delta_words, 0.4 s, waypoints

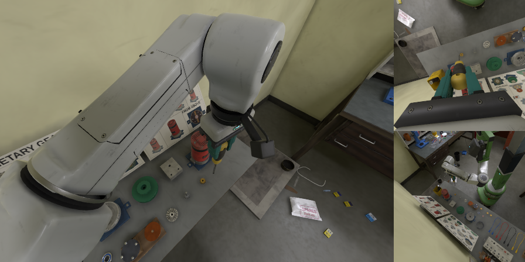R 57 304 183, 0 100 1, -82 0 -57, 31. Base. Head -6 52. Camera 651, 0 79 62, 100 0 0

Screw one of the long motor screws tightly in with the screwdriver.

R left 25 up 19 away 53 tipnear 1 ccw 50 close 9 B500500500
